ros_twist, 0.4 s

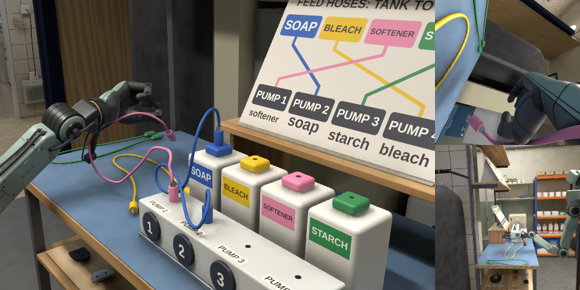R 404 557 157, 82 56 -12, -52 81 27, 13, tips 22 34 128, 23 79 130, 7 53 89, -14 48 80. Base. Camera 904 -453 443, -31 89 -32, 94 33 0

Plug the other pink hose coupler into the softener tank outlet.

twist: {linear: {x: 0.025, y: 0.042, z: -0.055}, angular: {x: -0.21, y: 0.13, z: 0.00}}
gripper: {position: 0.013}
thumb: {thumb_x: 0.000, thumb_y: -0.001, thumb_z: -0.002}
index: {index_x: 0.000, index_y: 0.000, index_z: 0.000}
middle: {middle_x: 0.000, middle_y: 0.000, middle_z: 0.000}
ring: {ring_x: 0.000, ring_y: 0.000, ring_z: 0.000}
cmd_vel: {linear: {x: 0.000, y: 0.000}, angular: {z: 0.000}}
